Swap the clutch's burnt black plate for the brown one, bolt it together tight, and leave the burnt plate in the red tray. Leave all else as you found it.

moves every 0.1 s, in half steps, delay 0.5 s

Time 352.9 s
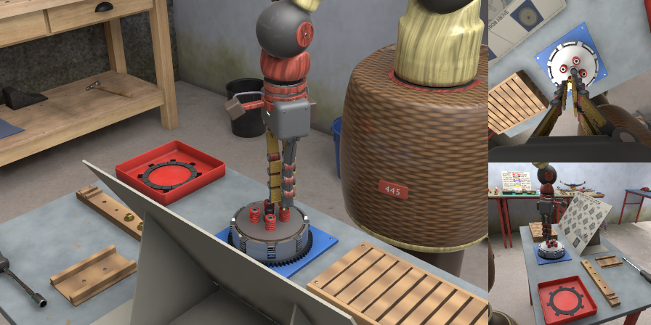C529 R511630452500600499472500596008e554474492

hold
R504500508
R502500507
R498500506
hold
R496496499
R497496497
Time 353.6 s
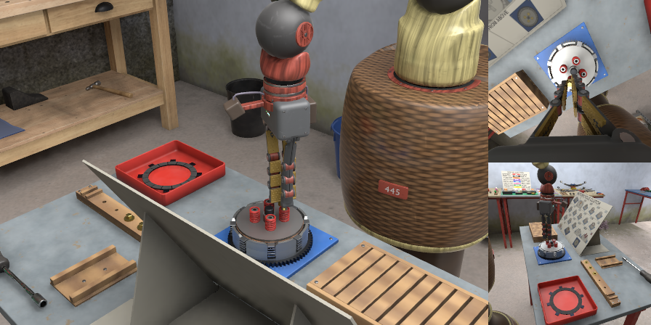C529 R511630452500600500472500596008e554473492

R499496496
hold
R503496497
R504496499
R504496501
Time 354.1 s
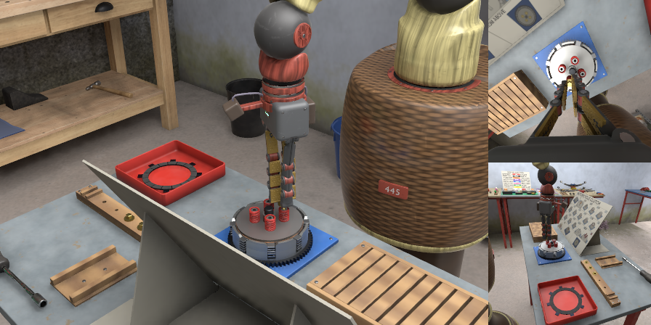C529 R511631453500600500473500596008e553474492

R501496503
R499496502
hold
R499498502
hold
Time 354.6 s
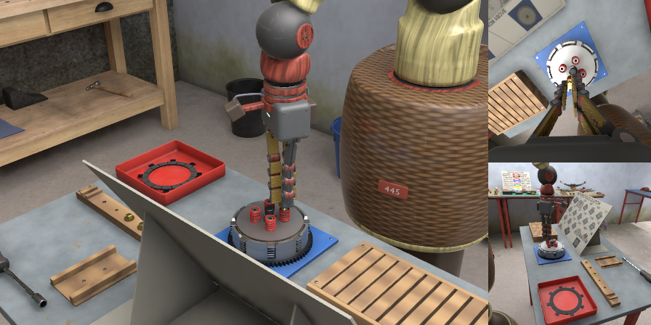C529 R512631452500600500473500596009e554474492

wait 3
R499502502
R499508502
R499510502
R500506500500508500500
R500502500500550500500
R497502501500596500500
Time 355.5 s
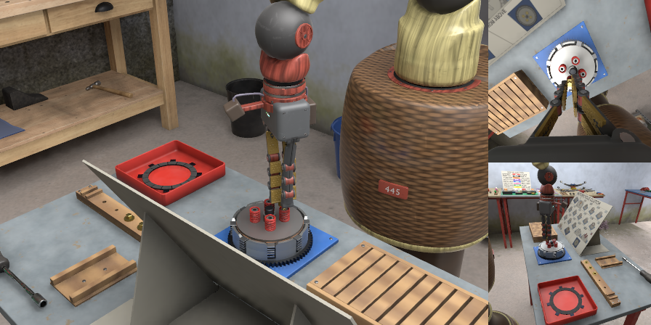C529 R511631453500600500473500596009e554474492

R497502501500620500500
R497502501502624501500
R499502504502624501500
R499502504499626502500
R501502504499626502500
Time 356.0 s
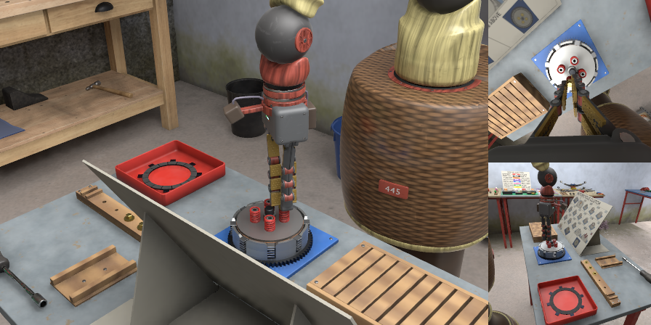C529 R511632453500600500486500599008e553475491

R501502504502626501500
R501502504502626501500
R501502504500626500500
R501502504500626500500
R501502504500626500500
